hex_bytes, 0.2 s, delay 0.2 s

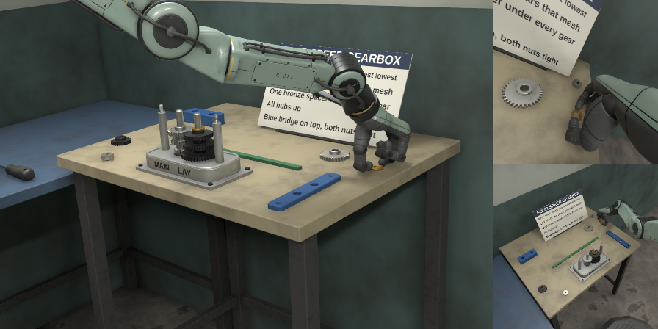R 243 496 1387, -6 99 10, 84 0 54, 10, tips 23 35 129, 24 76 131, 8 52 80, -13 49 71. Base. Camera 494, -2 32 95, 100 6 0

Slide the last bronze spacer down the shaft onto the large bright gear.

8148047BE800800800FFF80080080080080080080080E7F380080A7EC800800800
